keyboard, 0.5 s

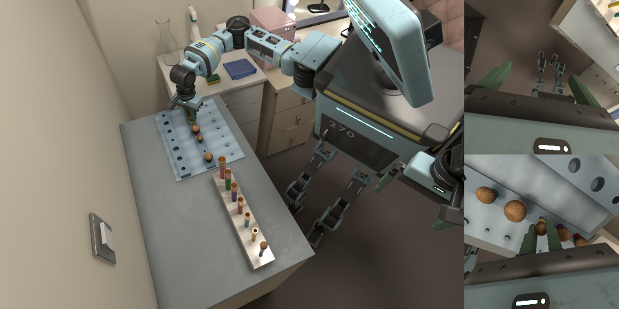R -184 752 728, 0 100 0, -91 0 41, 19. L 361 476 204, 0 100 0, -73 0 69, 110. Base. Camera 818, -1 82 58, 100 1 0

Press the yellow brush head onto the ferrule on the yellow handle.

R> d11 r109 s21 x19
